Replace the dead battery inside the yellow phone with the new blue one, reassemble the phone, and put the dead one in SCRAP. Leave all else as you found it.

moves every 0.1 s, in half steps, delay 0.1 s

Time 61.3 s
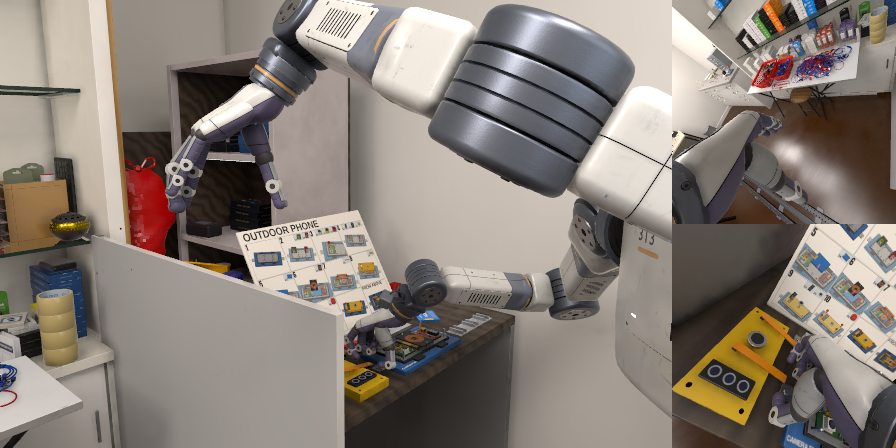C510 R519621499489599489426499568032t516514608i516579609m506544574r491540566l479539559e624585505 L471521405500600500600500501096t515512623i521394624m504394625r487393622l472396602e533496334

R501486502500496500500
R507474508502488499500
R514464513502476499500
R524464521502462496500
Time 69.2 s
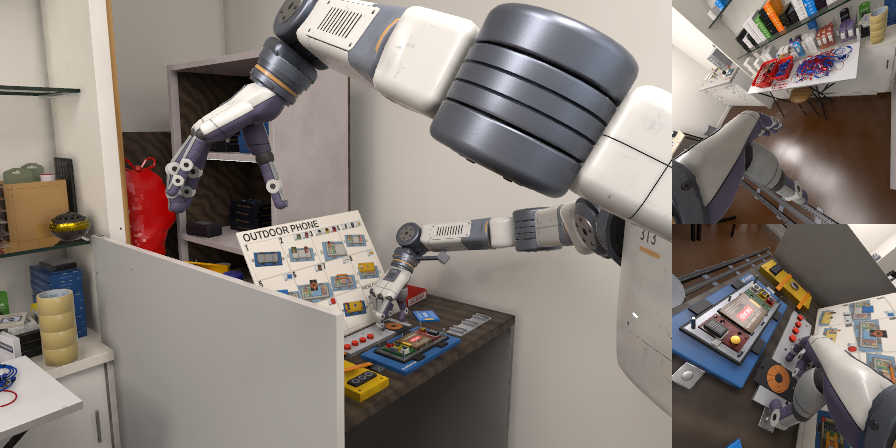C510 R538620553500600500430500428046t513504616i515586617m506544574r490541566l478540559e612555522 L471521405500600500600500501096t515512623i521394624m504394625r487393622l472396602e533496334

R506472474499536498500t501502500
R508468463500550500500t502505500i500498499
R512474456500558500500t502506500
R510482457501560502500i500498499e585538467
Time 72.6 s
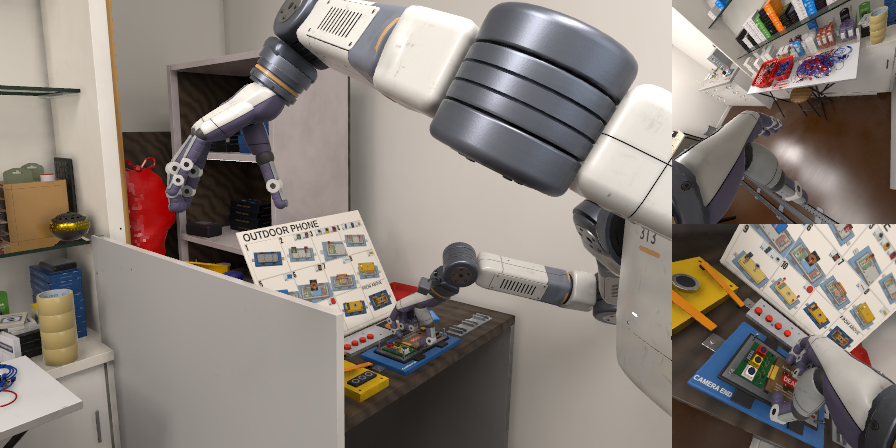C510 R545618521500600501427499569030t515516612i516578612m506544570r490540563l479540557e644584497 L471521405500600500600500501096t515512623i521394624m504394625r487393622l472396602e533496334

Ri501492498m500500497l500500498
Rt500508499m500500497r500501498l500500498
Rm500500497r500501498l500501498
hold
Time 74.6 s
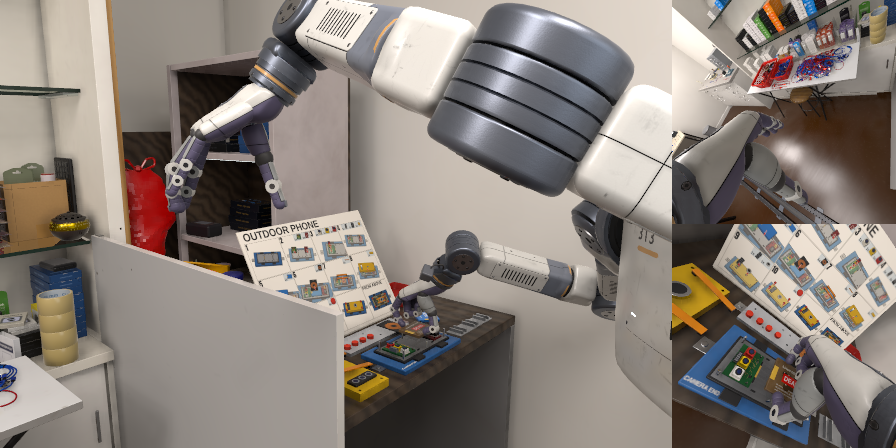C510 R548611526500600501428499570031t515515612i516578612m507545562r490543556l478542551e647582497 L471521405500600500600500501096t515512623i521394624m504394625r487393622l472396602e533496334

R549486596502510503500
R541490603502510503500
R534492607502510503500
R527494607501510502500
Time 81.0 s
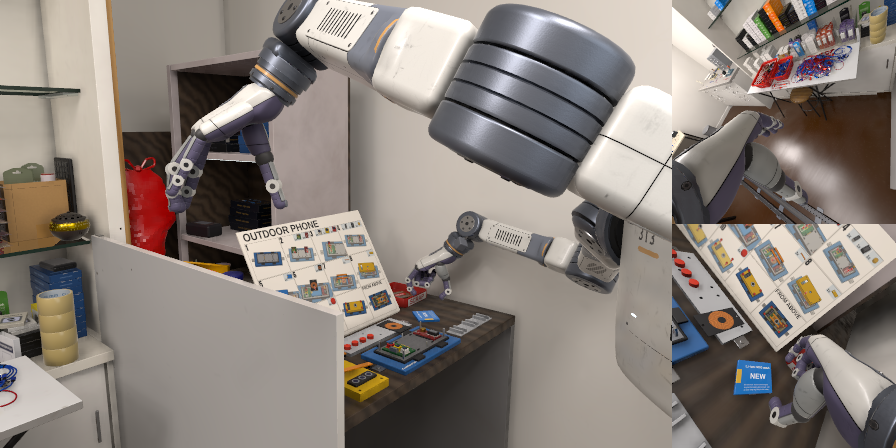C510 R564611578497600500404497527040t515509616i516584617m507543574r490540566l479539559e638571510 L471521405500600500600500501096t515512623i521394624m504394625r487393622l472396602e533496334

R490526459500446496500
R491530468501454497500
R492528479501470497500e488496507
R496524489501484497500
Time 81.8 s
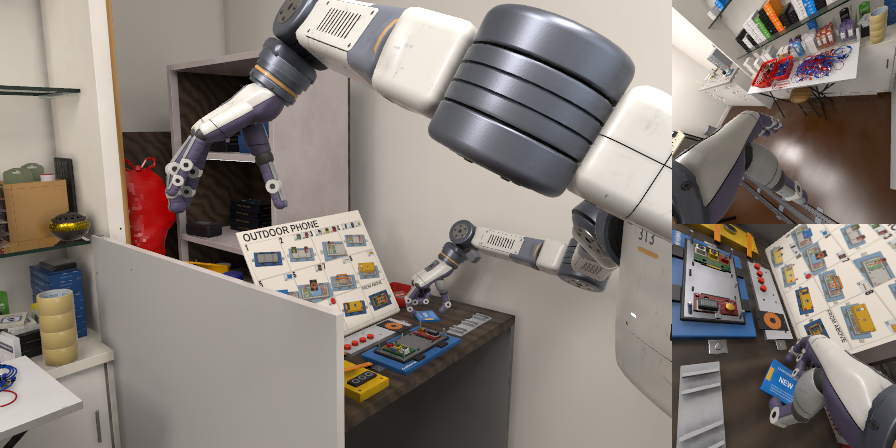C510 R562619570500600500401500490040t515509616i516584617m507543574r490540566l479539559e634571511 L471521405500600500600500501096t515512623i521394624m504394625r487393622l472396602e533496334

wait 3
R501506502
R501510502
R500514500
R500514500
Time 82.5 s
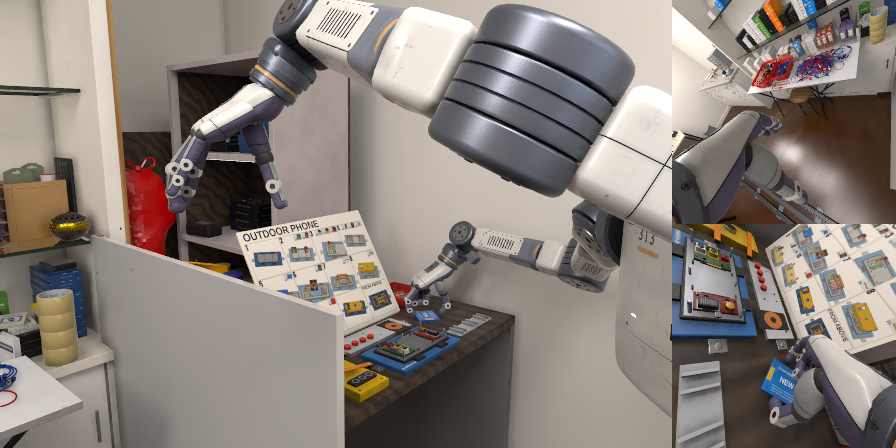C510 R562620570500600500401500490040t515509616i516584617m507543574r490540566l479539559e634572511 L471521405500600500600500501096t515512623i521394624m504394625r487393622l472396602e533496334

R500514500
R500510500
R500506500
hold
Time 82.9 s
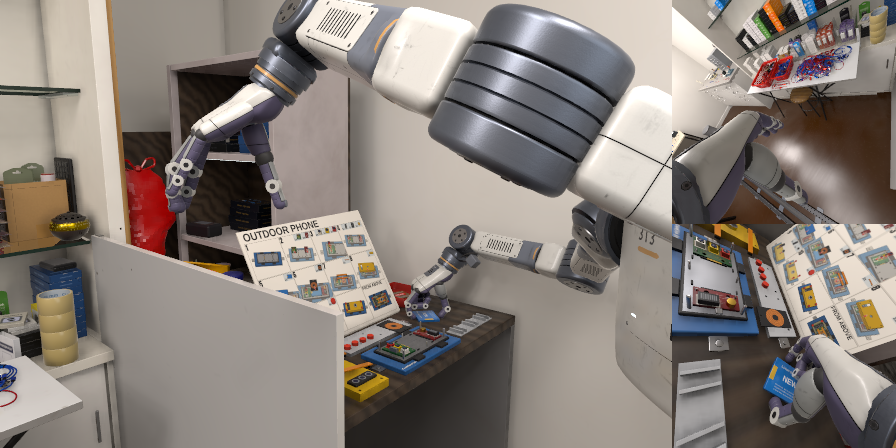C510 R562622570500600500401500490040t514509616i516584617m507543574r490540566l479539559e633572511 L471521405500600500600500501096t515512623i521394624m504394625r487393622l472396602e533496334

Rt501500500
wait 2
R500506500t501505494i500497495
Rt501514499i501487498m500500499r500500499l500501499
R500506500t502526495i502475493m500500497r500500497l500500498
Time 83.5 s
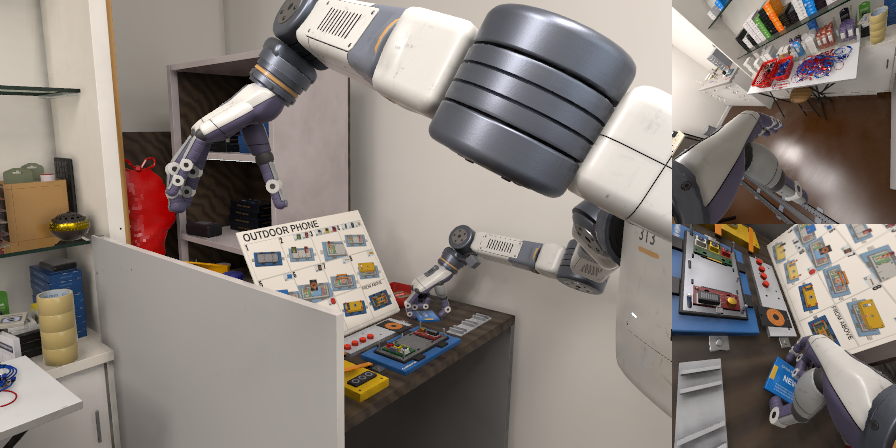C510 R562623570500600500401500490034t515513612i516580613m507543574r490540566l479539559e633572511 L471521405500600500600500501096t515512623i521394624m504394625r487393622l472396602e533496334

R500502500t502526494i503474492l501500497
R502506499t502520495i503481494m500500497r500500497l501501497
Rt502516496i503486495m500500497r500500497l501501497
Rt502517496i503485495m500500497
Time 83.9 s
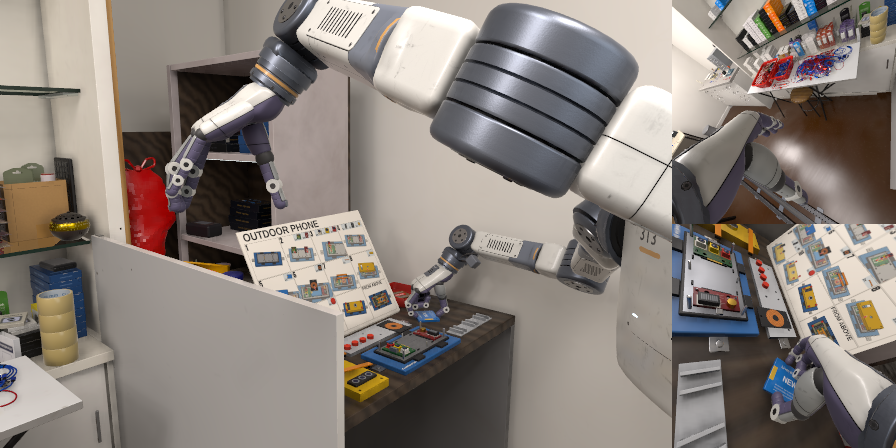C510 R562622570500600501401500490030t516515613i516577614m507543570r490540562l479540556e633572511 L471521405500600500600500501096t515512623i521394624m504394625r487393622l472396602e533496334

Rt501518495i502484494m500500497r500500497l500500498
R502508499i502485494m500500497l500500498
R502506499t501517496i502486495m500500497r500500497l500500498
R503502501t501515497i502486496m500500497l500501498
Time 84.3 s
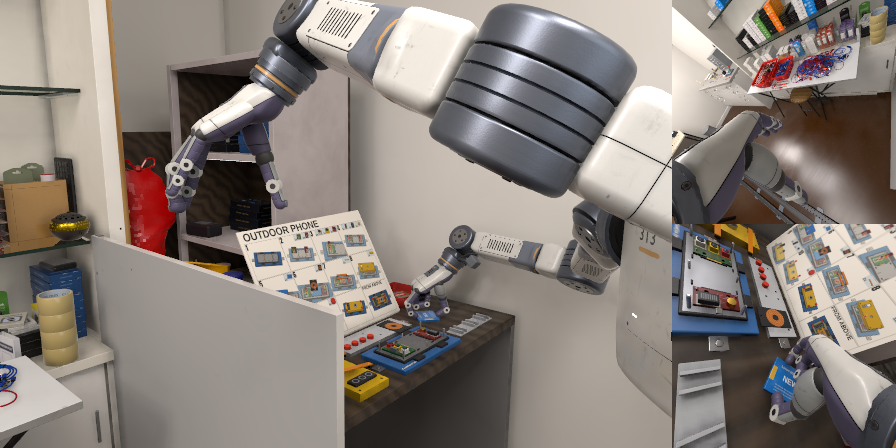C510 R562622570500600500401500490030t515515612i516577613m507544566r491540559l479540553e633572511 L471521405500600500600500501096t515512623i521394624m504394625r487393622l472396602e533496334

R503496501t501514497i502487496m500500497r499501498
R500492500t500513497i501488497m500501498l500501499
R500486500l500501499
R500480500t500512497i501489497m500501499r500501499
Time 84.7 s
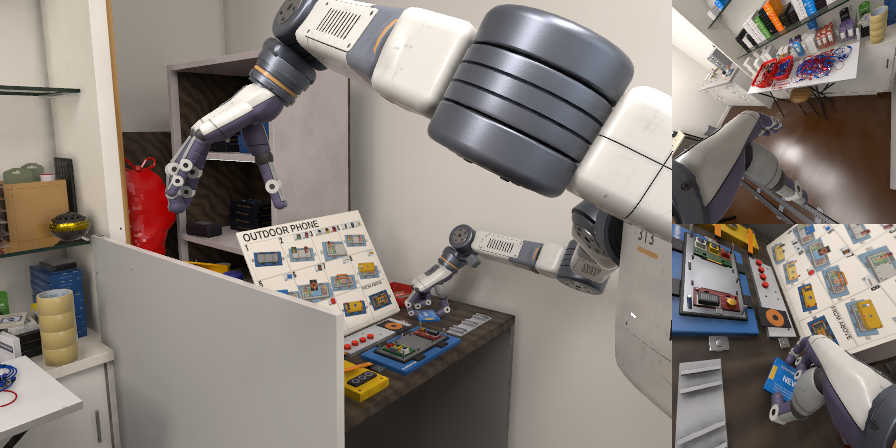C510 R562621570500600500401500490030t515515612i515577613m507544563r490541557l478541552e634572511 L471521405500600500600500501096t515512623i521394624m504394625r487393622l472396602e533496334

R499476498
R498470492500502500500r500501499
R493464483500508500500r500501499
R486460460500520500500
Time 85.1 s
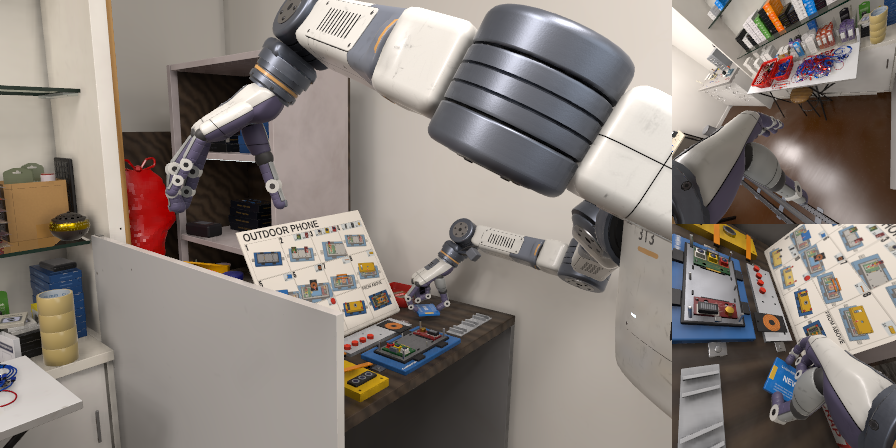C510 R562616569500600500400500492031t515516612i515578613m507545563r490542556l478542551e635571511 L471521405500600500600500501096t515512623i521394624m504394625r487393622l472396602e533496334

R477460437500532500500
R473466421500538500500e555510468
R471476418500540500500
R470486416498542501500
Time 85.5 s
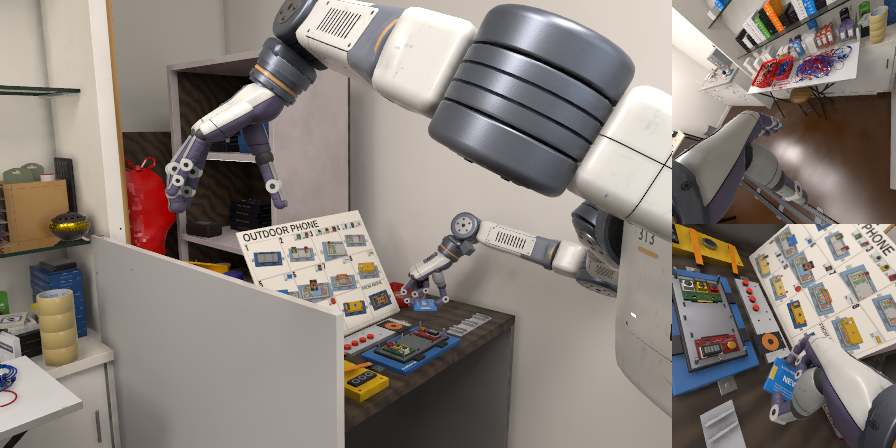C510 R558609556501600501401501514031t515516612i515578613m507545563r490542556l478542551e645573505 L471521405500600500600500501096t515512623i521394624m504394625r487393622l472396602e533496334

R470490416498542501500
R470494416498542501500
R470498416498542501500
R469502414498542501500
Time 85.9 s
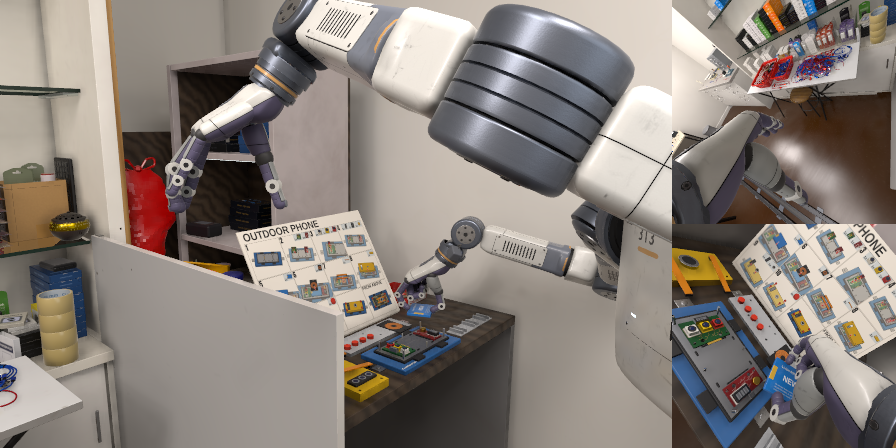C510 R552608540500600500409500540031t515516612i515578613m507545563r490542556l478542551e649576501 L471521405500600500600500501096t515512623i521394624m504394625r487393622l472396602e533496334

R468506417500542500500
R471510422500540500500
R474514432500536500500
R483518450498526501500
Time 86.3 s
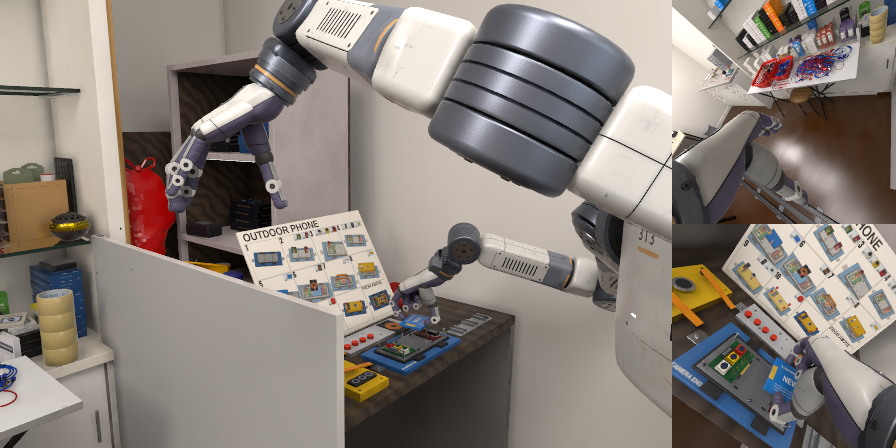C510 R546610525500600500422500563031t515516612i515578613m507545563r490542556l478542551e646581499 L471521405500600500600500501096t515512623i521394624m504394625r487393622l472396602e533496334

R488522468498516501500
R494518485500508500500
R497510495
hold
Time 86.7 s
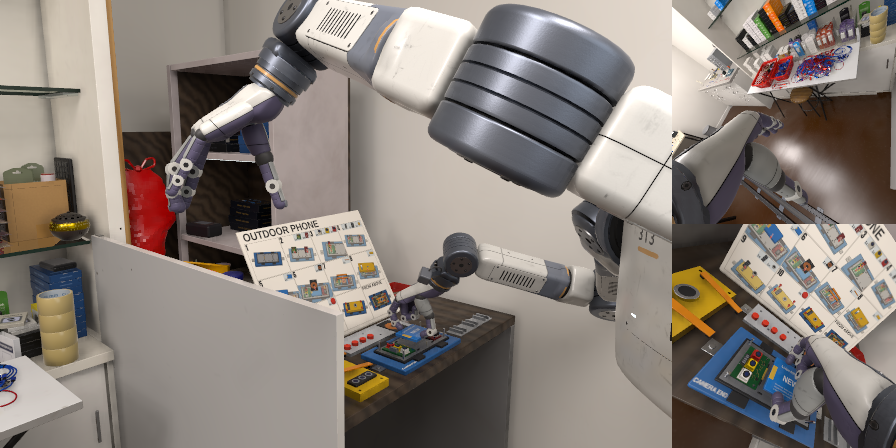C510 R545613521500600500427500568031t515516612i515578613m507545563r490542556l478542551e644583498 L471521405500600500600500501096t515512623i521394624m504394625r487393622l472396602e533496334

hold
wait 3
R503506501502502503500
R504512502504502507500
R505514501505502509500
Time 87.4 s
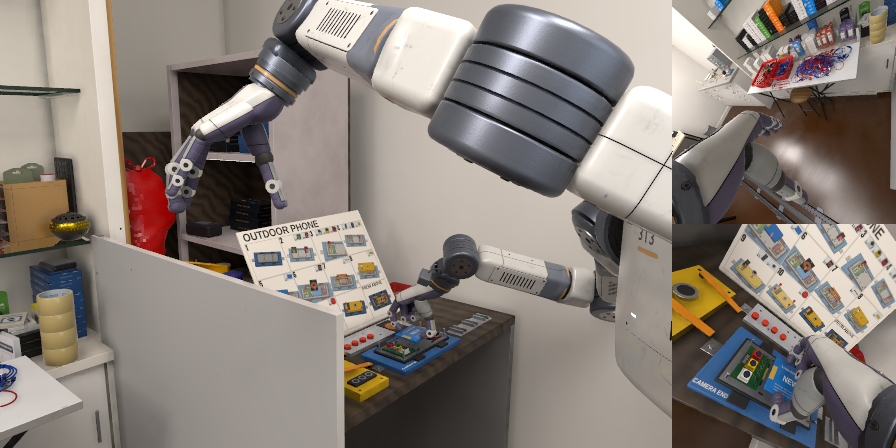C510 R545614521498600501428498569031t515516612i515578613m507545563r490542556l478542551e645584497 L471521405500600500600500501096t515512623i521394624m504394625r487393622l472396602e533496334

R504510502505500509500
R501510502
R500510500
R500508500
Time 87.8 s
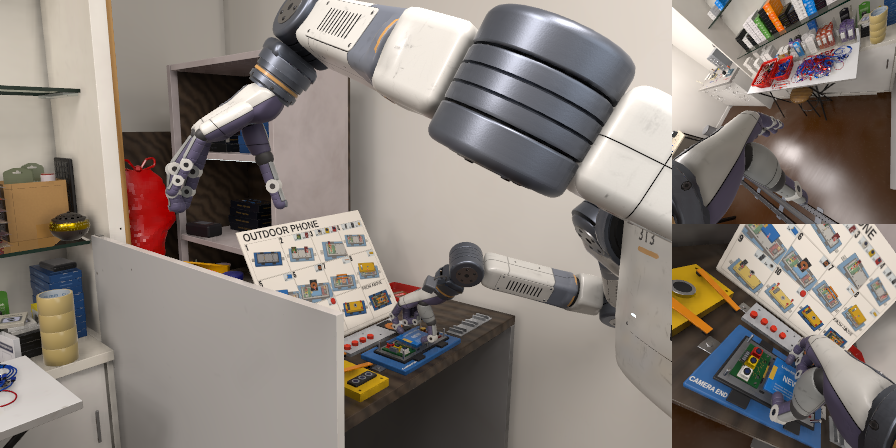C510 R545616522494600504428493569031t515516612i515578613m507545563r490542556l478542551e647586494 L471521405500600500600500501096t515512623i521394624m504394625r487393622l472396602e533496334

R500506500
R500502496
R499502491498500501500
R499502491490500499500
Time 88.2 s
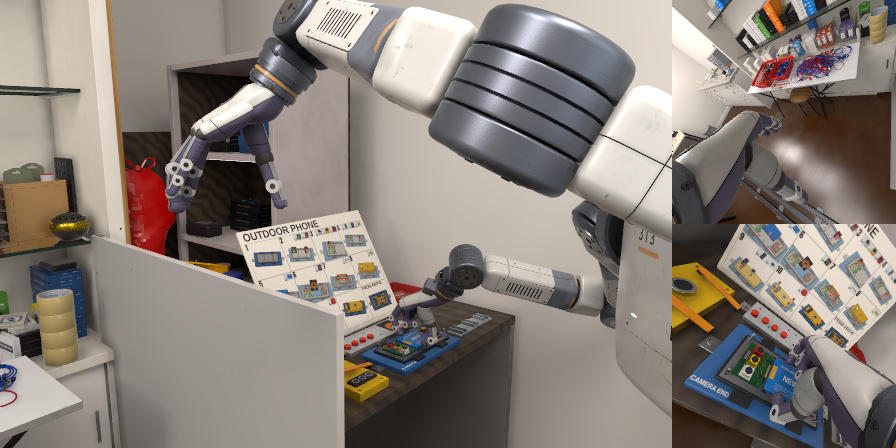C510 R545617521494600503428493569030t515516612i515578613m507545563r490542556l478542551e647586494 L471521405500600500600500501096t515512623i521394624m504394625r487393622l472396602e533496334

R499504498485500497500t500510498i502489497
R499502503486500496500
R499502503
R499502503
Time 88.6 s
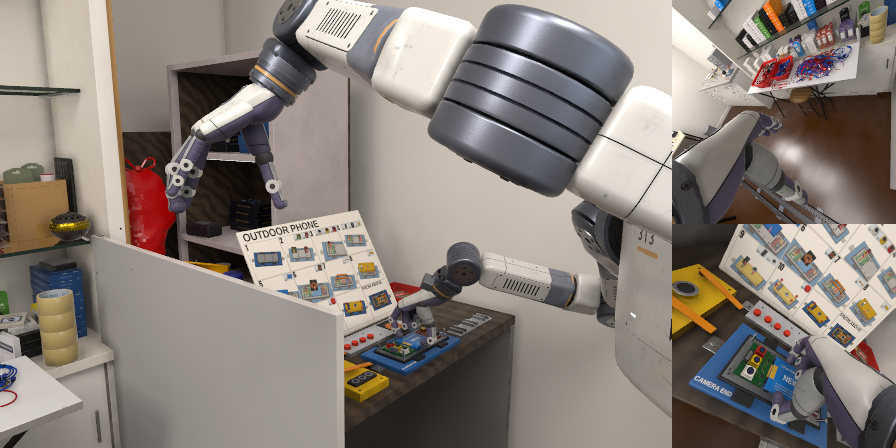C510 R545617521496600496428500569030t515516612i516579613m507545563r490542556l478542551e646586495 L471521405500600500600500501096t515512623i521394624m504394625r487393622l472396602e533496334

R500504504
hold
R501504502
R500504500
Ri501490497
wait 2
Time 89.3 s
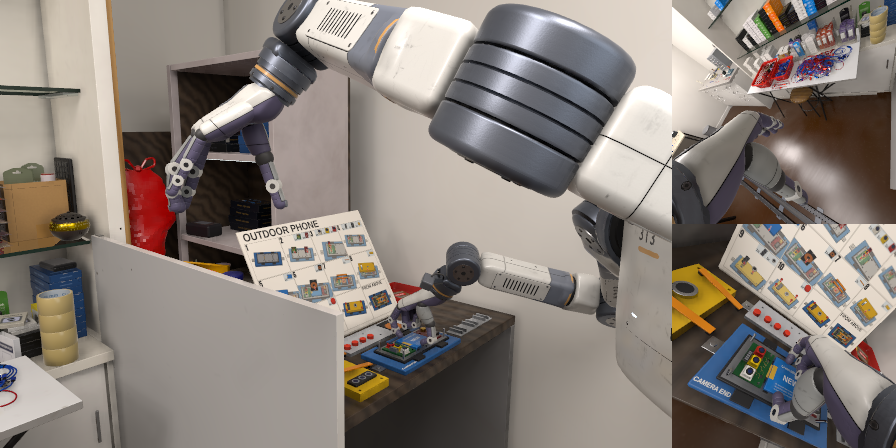C510 R545617521496600496428500569031t515516612i516578613m507545563r490542556l478542551e646586495 L471521405500600500600500501096t515512623i521394624m504394625r487393622l472396602e533496334

Rt500505499i501495499
R500502500t500500501i500500501
R500498500t500499503i500502504e501492506
R500496500t500497504
R501488502
R501482502t499499502
R500474500t500500501
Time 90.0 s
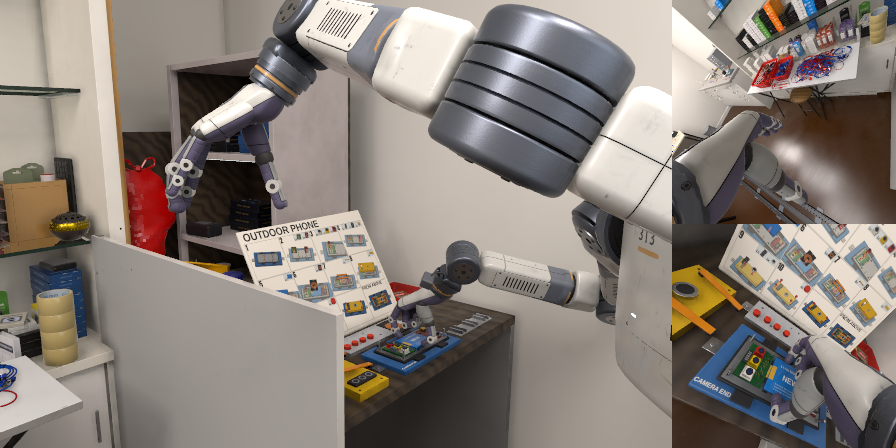C510 R545616521496600496428500569034t515513616i516580616m507545563r490542556l478542551e646584496 L471521405500600500600500501096t515512623i521394624m504394625r487393622l472396602e533496334

R500472500t500498500i500502500m500499505r500500503l501498502
R499480498i499503500m500498507r500499504l500498505
R500490500t500497499i499503500m500499509r500498507l500499504
Ri499502500r500500504l500499503
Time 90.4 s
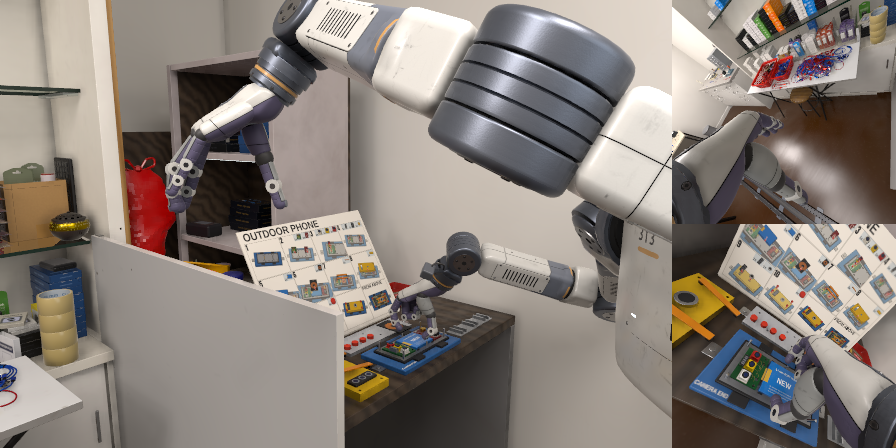C510 R545612521496600496428500569036t515512616i516582617m507543568r490542559l478540554e645584497 L471521405500600500600500501096t515512623i521394624m504394625r487393622l472396602e533496334

Rt500498500m500501504r500500504l500500502
Rt500499500i500501500r500500502
R497494506500492500500t501504494i501497494m500500502r500499503l501500504
R497482518502476499500t501509499i501491499m499500500r500499501l501500502
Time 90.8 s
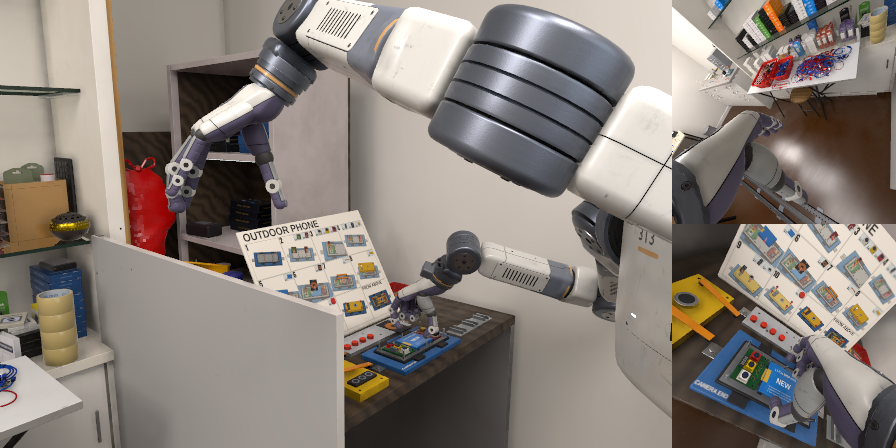C510 R545612521496600496428500569039t515510616i515584616m507544573r490541564l478540557e645583497 L471521405500600500600500501096t515512623i521394624m504394625r487393622l472396602e533496334

R494476529502458499500t500501497i500497495m500500501r500499502l501499502
R493480539502446499500t500504500i500496499r500500501
R490488543502438499500t501513496i502487495m500500498r500500498l500500498
R489494545502436499500t500501499i500499499m499500500r499500500l500501500
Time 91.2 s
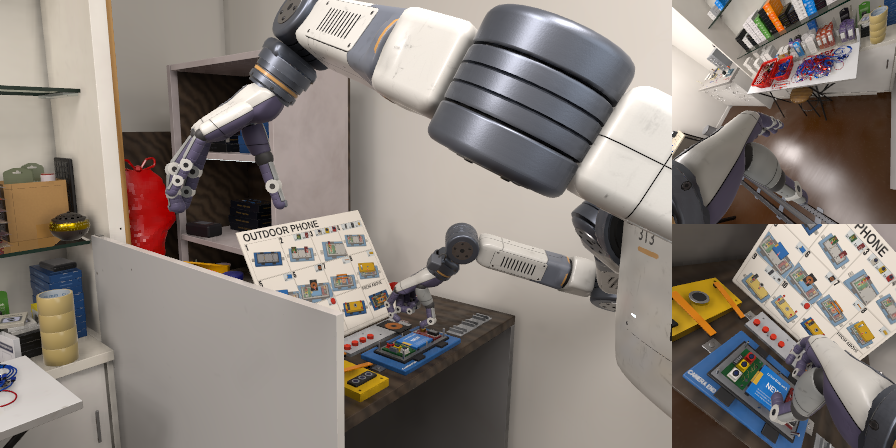C510 R544608527498600496412500547030t515515612i516577612m506544574r490540566l479539559e645577503 L471521405500600500600500501096t515512623i521394624m504394625r487393622l472396602e533496334

R489498545502436499500t500507498i501494498m500500498r500500498l500501499
R489500545503436501500t500493497i499509498m500500501r500500502l500500502
R489504545503436501500t500494497i499507498
R488506544503436501500i499507499
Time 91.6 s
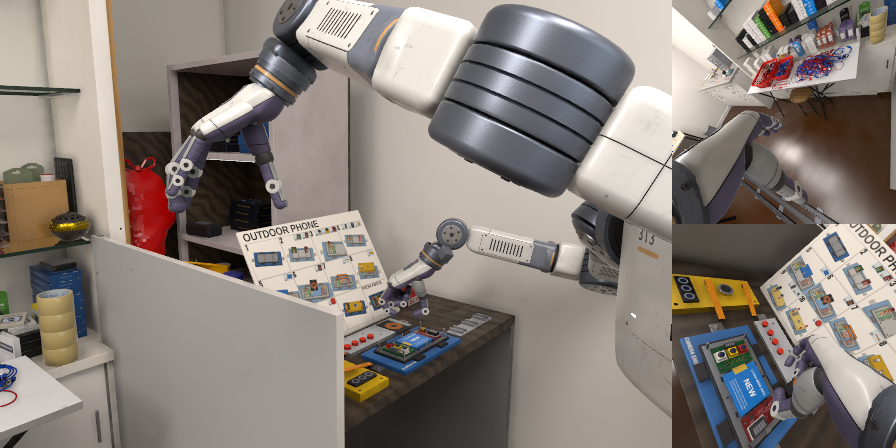C510 R542608535500600497400500507024t516520609i516574609m506544573r490540565l479539559e640571509 L471521405500600500600500501096t515512623i521394624m504394625r487393622l472396602e533496334

R490510543503436501500m500500501
R490514543503436501500
R491520544503436501500
R489526545503436501500
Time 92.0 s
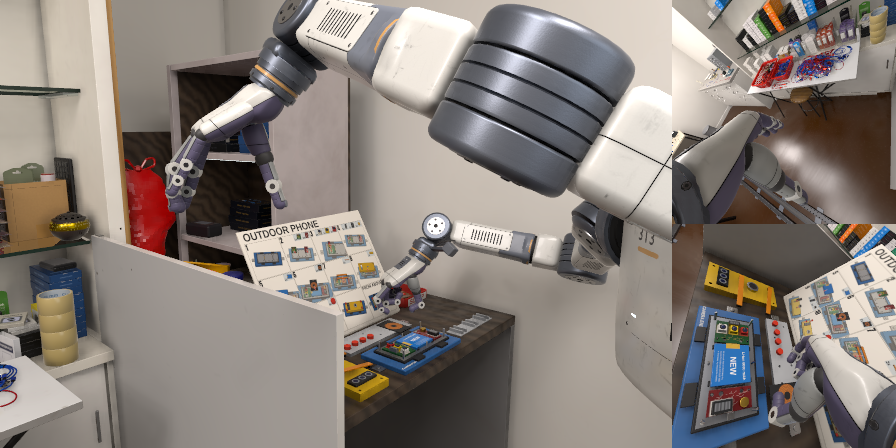C510 R540610543501600498406500466032t516515608i516579609m506544574r490540566l479539560e629567515 L471521405500600500600500501096t515512623i521394624m504394625r487393622l472396602e533496334

R490536543504438502500
R491546540502444503500
R495550531501456502500e428472516
R498544520503474501500
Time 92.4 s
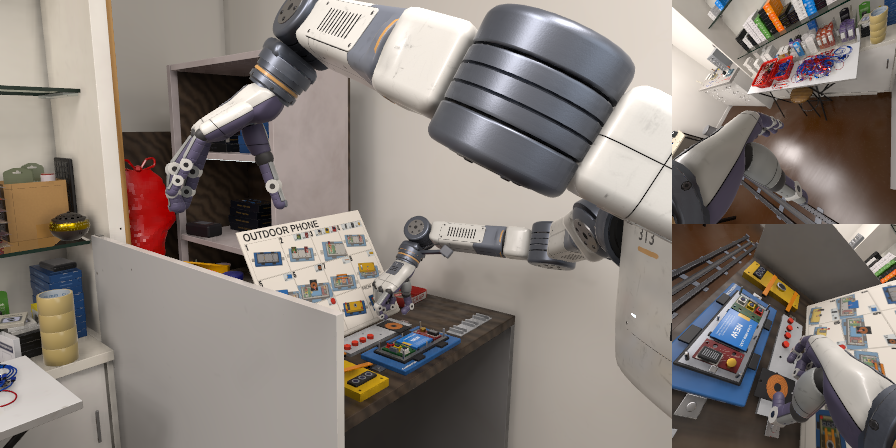C510 R538617551500600499426499433032t516515608i516579609m506544574r490540566l479539560e614561520 L471521405500600500600500501096t515512623i521394624m504394625r487393622l472396602e533496334

R501530509
R501518502
R503508501500500500500
hold
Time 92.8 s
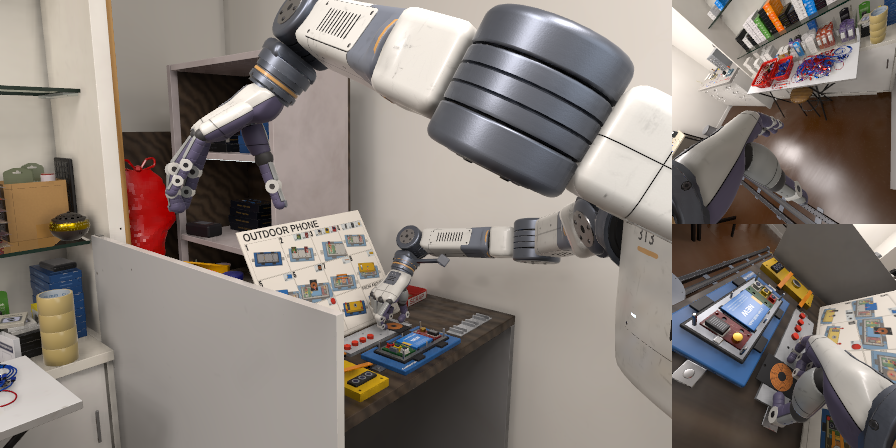C510 R538622553500600500431500427032t516514608i516579609m506544574r490540566l479539560e611561520 L471521405500600500600500501096t515512623i521394624m504394625r487393622l472396602e533496334

R500504500
hold
Rt500500501i500501501
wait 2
Rt501505498i501495499
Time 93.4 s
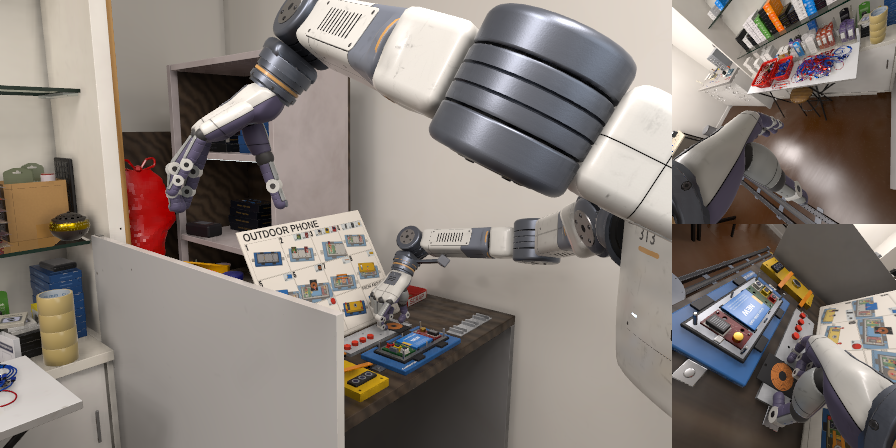C510 R538622553500600500431500427032t516515608i516579609m506544574r490540566l479539560e611561520 L471521405500600500600500501096t515512623i521394624m504394625r487393622l472396602e533496334

hold
hold
Rt500505500i500499500
Rt499500500i500499500
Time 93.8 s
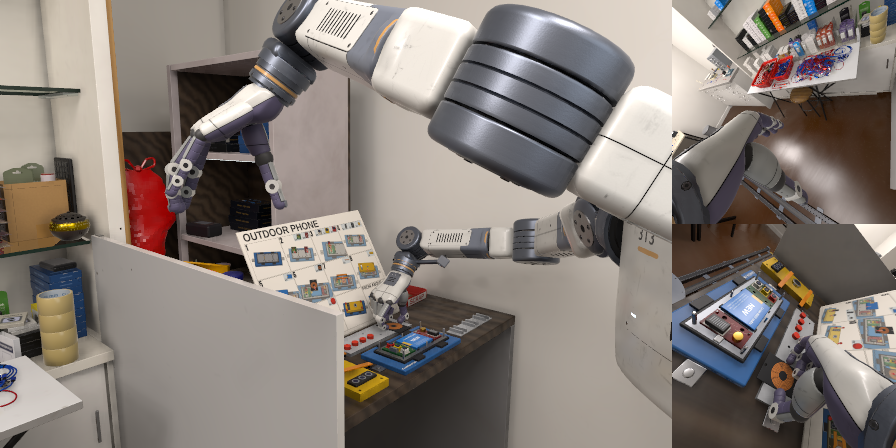C510 R538622553500600500431500427025t517519606i517575608m506544574r490540566l479539560e611561520 L471521405500600500600500501096t515512623i521394624m504394625r487393622l472396602e533496334

Rt500502499i500496499m500500499r500500499l500500499
Rt500503499i500494499m500500497r500500497l501500497
Rt501505499
R500500500t500506499i501493498m500500497r500500497
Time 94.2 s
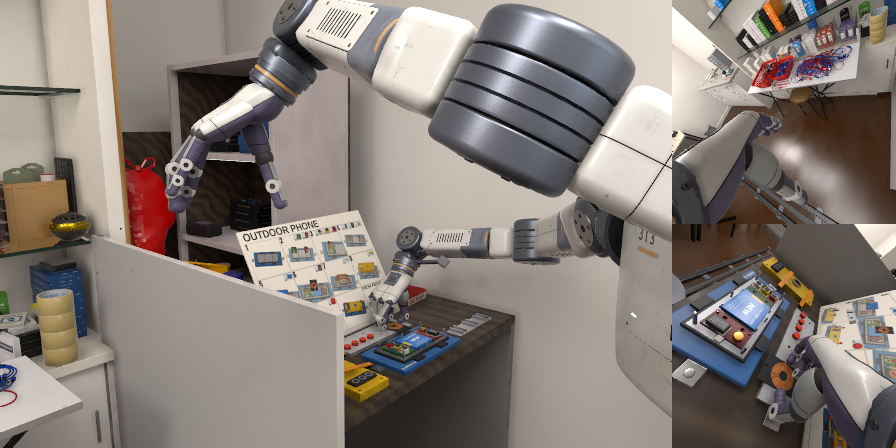C510 R538622553500600500431500427025t516519607i516575608m506544572r490540564l479539558e611561520 L471521405500600500600500501096t515512623i521394624m504394625r487393622l472396602e533496334

R500498500t500507498m500500497r500500497l500500497
R500496500i501492498m500500497r500500497
R500492500m500500497r500500497
R500490500t500507498m500500497r500500497l501501498
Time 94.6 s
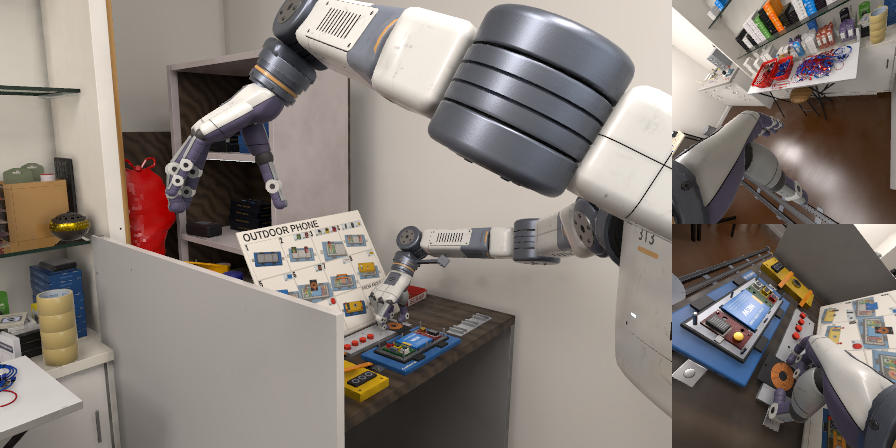C510 R538622553500600500431500427025t516519607i516575608m506544568r490540561l479539555e611561520 L471521405500600500600500501096t515512623i521394624m504394625r487393622l472396602e533496334

R500488500
R501482497m500500497r500501497l500501498
R503470494
R506460474m500500497l500501498
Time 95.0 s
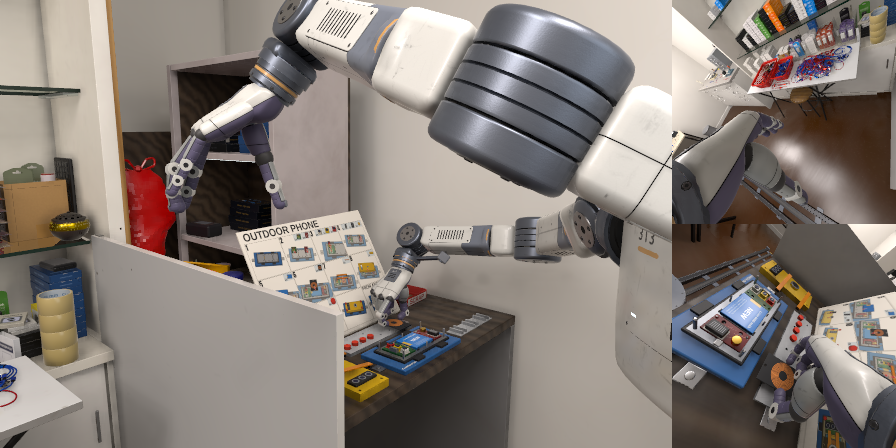C510 R538618552500600500431500427025t516519607i516575608m506544565r490541558l479540553e612560520 L471521405500600500600500501096t515512623i521394624m504394625r487393622l472396602e533496334

R514452444
R523458415m500501498r499501499l500501499
R530470400
R530490397e571536471
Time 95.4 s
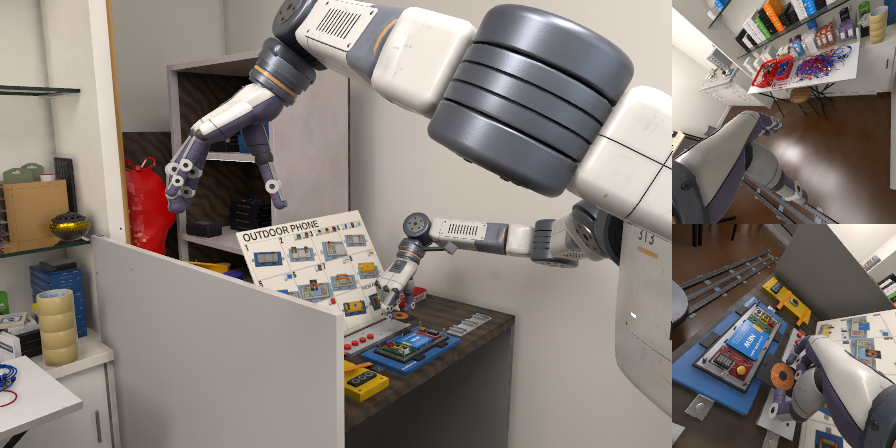C510 R542611539500600501431500428026t516519607i516575608m506545563r490541556l478542551e625564517 L471521405500600500600500501096t515512623i521394624m504394625r487393622l472396602e533496334

R525506407r500502499e560528472
R518518427
R512526454
R507524475
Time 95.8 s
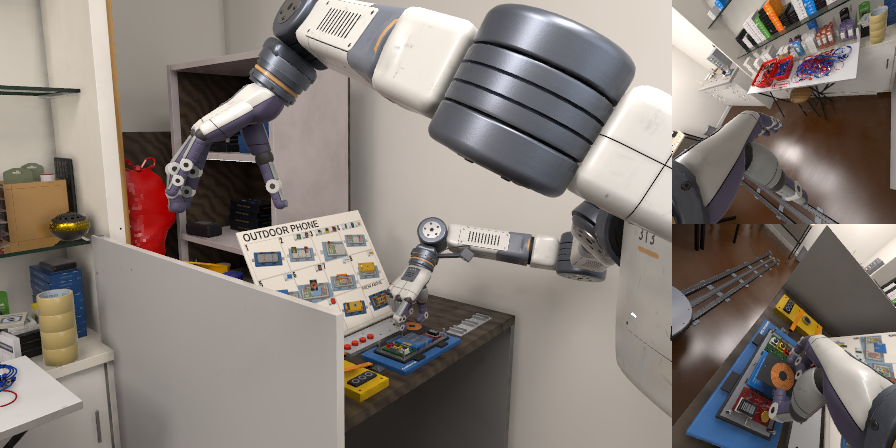C510 R546613524500600501431500428026t516519607i516575608m506545563r490543556l478542551e634569512 L471521405500600500600500501096t515512623i521394624m504394625r487393622l472396602e533496334

R502516492
R499508498
hold
hold
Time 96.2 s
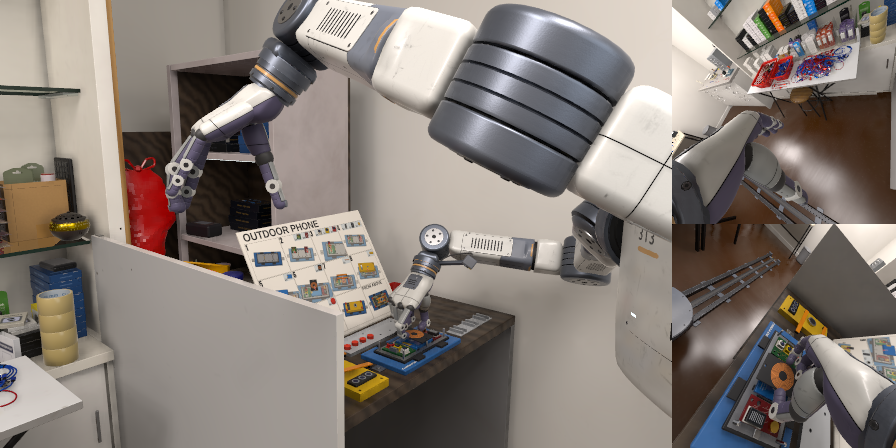C510 R546615523500600500431500428026t516519607i516575608m506545563r490543556l478542551e634569512 L471521405500600500600500501096t515512623i521394624m504394625r487393622l472396602e533496334

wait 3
R501506502500498500500
R502510503
R502512503
R501508502
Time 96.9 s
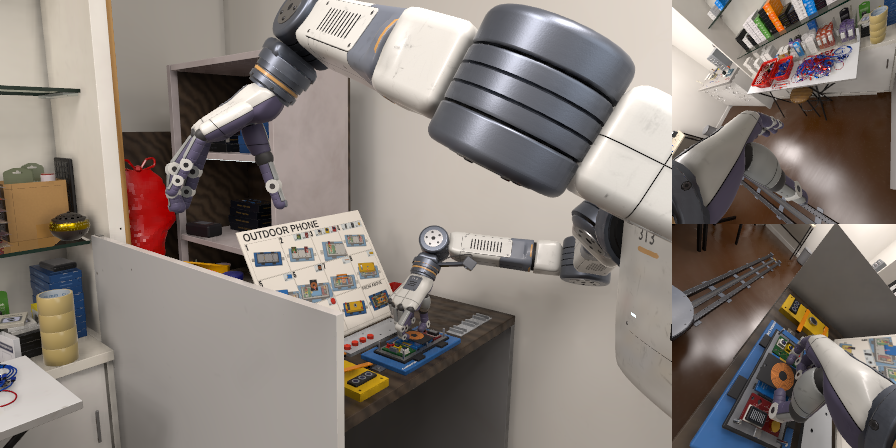C510 R546616524500600500432500427026t516519607i516575608m506545563r490543556l478542551e634570512 L471521405500600500600500501096t515512623i521394624m504394625r487393622l472396602e533496334

R500508500
R500506500
R500506500
R500504500
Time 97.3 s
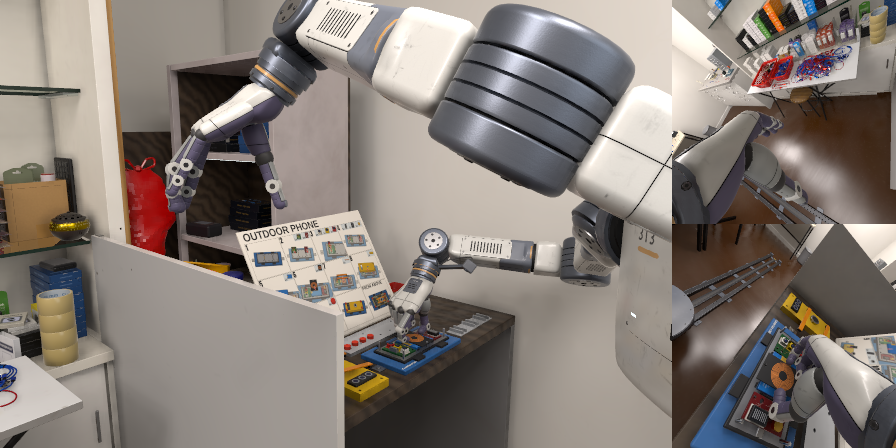C510 R546618524500600500432500427026t516519607i516575608m506545563r490543556l478542551e634570512 L471521405500600500600500501096t515512623i521394624m504394625r487393622l472396602e533496334

R500504500
hold
R500504500
hold
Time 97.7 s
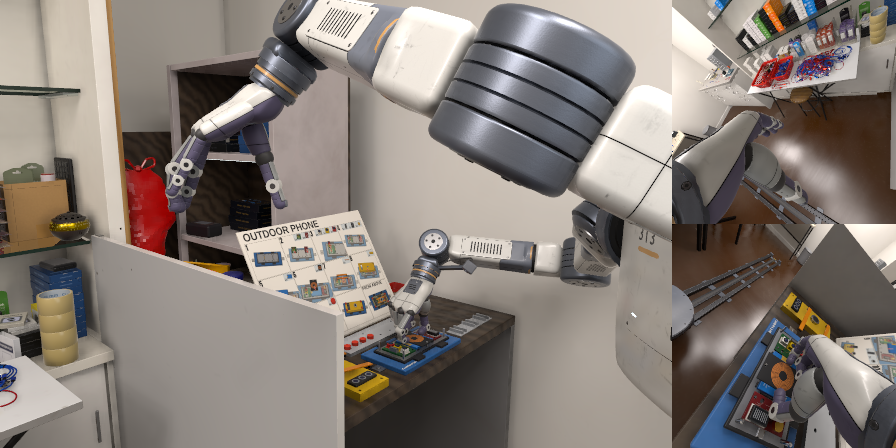C510 R546618524500600500432500427026t516519607i516574608m506545563r490543556l478542551e634570512 L471521405500600500600500501096t515512623i521394624m504394625r487393622l472396602e533496334

hold
Rt500504499i501496499
Rt500500501i500499500
Rt499498500i500502500
Rt499495503i499505501
Rt499496502
hold
Rt500496502
hold
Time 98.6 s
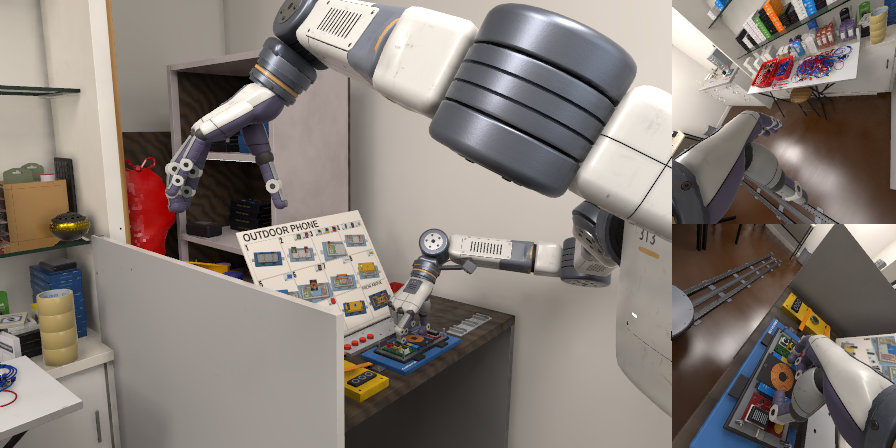C510 R546618523500600500432500427030t516517608i516578608m506545563r490543556l478542551e634570512 L471521405500600500600500501096t515512623i521394624m504394625r487393622l472396602e533496334

R501504502t500496502
R501504502t500496502i500501500
R501502502t500496502
R501498502t500496502
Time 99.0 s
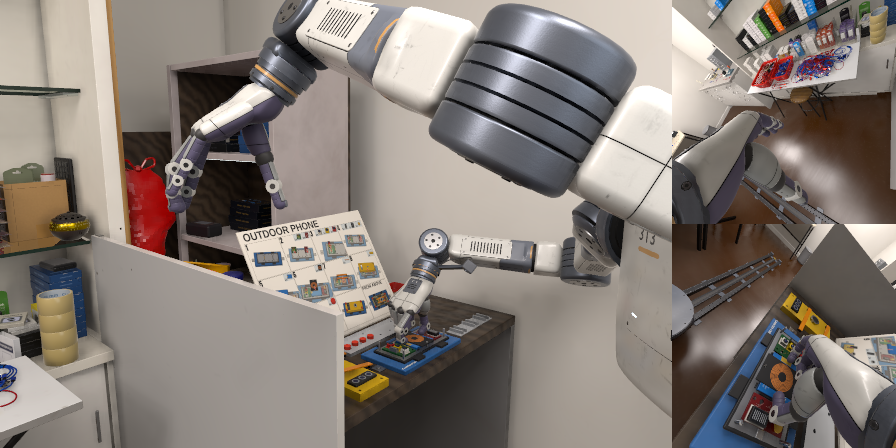C510 R546618523500600500432500427032t516515609i516580609m506545563r490543556l478542551e634570512 L471521405500600500600500501096t515512623i521394624m504394625r487393622l472396602e533496334

R501492502t500496502
R501482502i500499500
R500478500t501500500i500500501m500500501r500499501l500500501
Rt500502498m500499505r500498504l501498503
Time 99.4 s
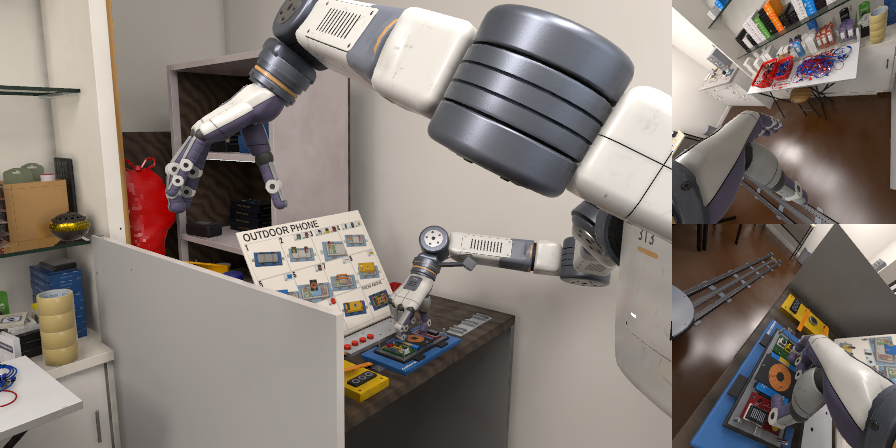C510 R546615524500600500432500427035t516512611i516579609m506545563r490543556l478542551e634570512 L471521405500600500600500501096t515512623i521394624m504394625r487393622l472396602e533496334

R500494500t500503498m500499506l501497504
Rm500500506r500498506l500499503
Rt500501499m500500506r500500504l500499502
R499500498500502500500t501504497i501494498m500500506r500499506l500500505
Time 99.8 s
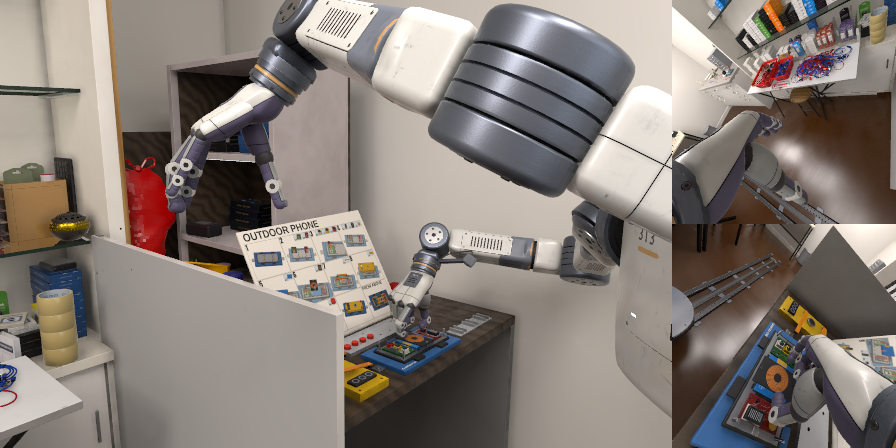C510 R546614524500600500432500427032t516515609i516580609m506544570r490540562l478540555e634569512 L471521405500600500600500501096t515512623i521394624m504394625r487393622l472396602e533496334

R490492490499514498500t501512497i501488498r500500504
R478486478496528498500t501511498
R467484471496542498500t501511500i501489500e510500497
R462490466496550498500i501495500
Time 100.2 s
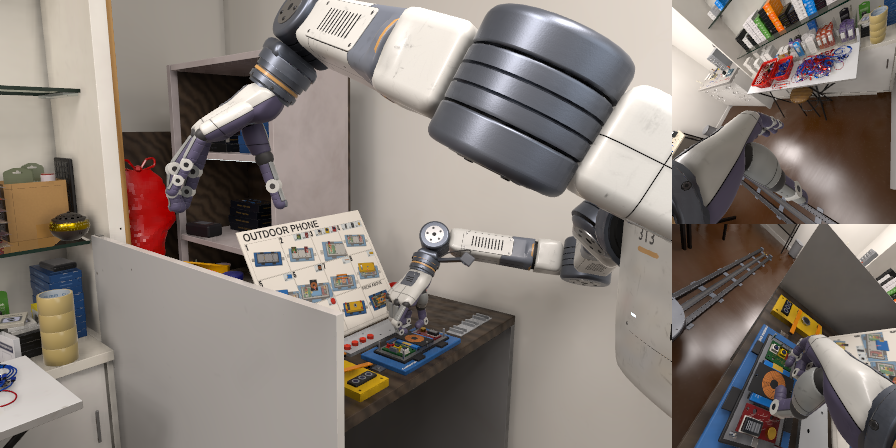C510 R543612521501600498421500438015t517526606i517568608m506544574r490540566l478539560e635570511 L471521405500600500600500501096t515512623i521394624m504394625r487393622l472396602e533496334

R460492463496552498500i501496500
R459496461495554499500t499496500i500498499
R460496463495554499500t499496499i500495499m500500499r500500499l501500499
R458498464495554499500t500501500i500499500m500500501r499500500l501500500
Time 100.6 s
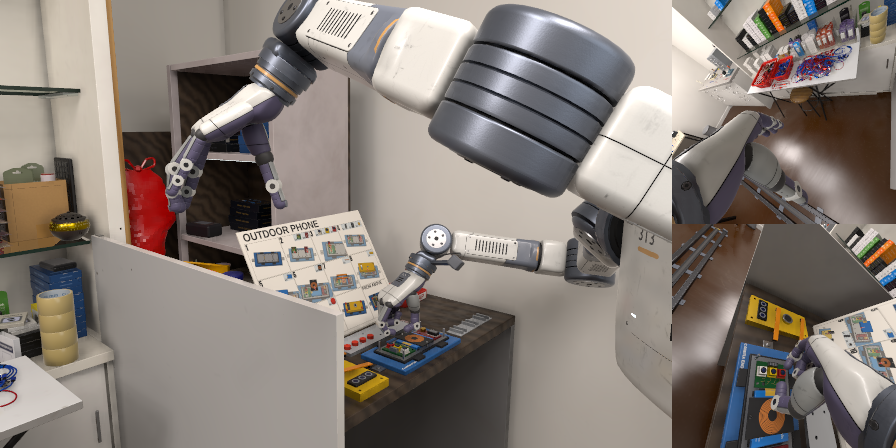C510 R535611514502600495405500469012t517526607i518564607m506544574r490540566l479539560e636570511 L471521405500600500600500501096t515512623i521394624m504394625r487393622l472396602e533496334

R460498463496552500500m500500501r500500501
R460500463496554500500t501504500m500500501r500500501
R460502463494554501500t500501499i500498499m500500499r500500499
R460504463494554501500t500501500i499500500m500500499r500500499
